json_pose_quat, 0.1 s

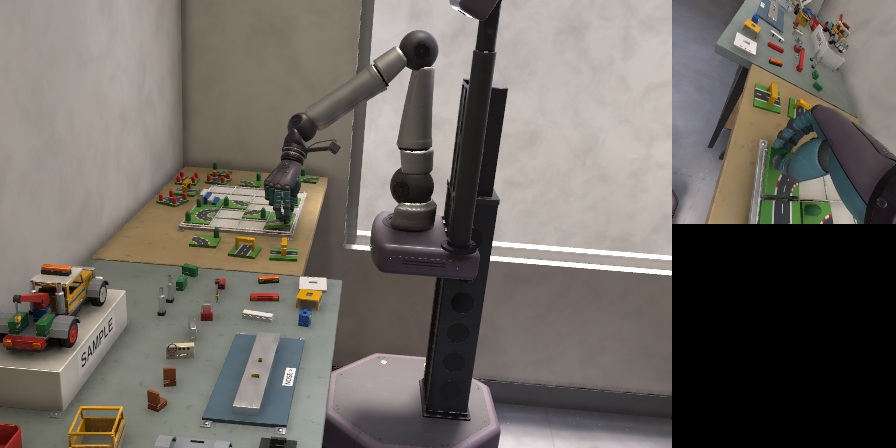R 374 154 51, -2 8 -100, 30 95 7, 7, tips 15 35 124, 23 57 125, 6 58 126, -10 42 60, -21 40 55. Base. Camera 197 1762 623, 3 -94 -34, -100 -6 6
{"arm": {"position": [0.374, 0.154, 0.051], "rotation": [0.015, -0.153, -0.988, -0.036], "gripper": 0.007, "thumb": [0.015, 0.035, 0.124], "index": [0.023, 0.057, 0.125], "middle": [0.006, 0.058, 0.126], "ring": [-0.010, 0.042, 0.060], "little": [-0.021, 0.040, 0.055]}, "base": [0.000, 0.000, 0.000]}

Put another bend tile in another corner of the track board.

{"arm": {"position": [0.377, 0.151, 0.047], "rotation": [0.012, -0.152, -0.988, -0.036], "gripper": 0.000, "thumb": [0.014, 0.040, 0.123], "index": [0.024, 0.056, 0.125], "middle": [0.006, 0.054, 0.124], "little": [-0.021, 0.040, 0.054]}}
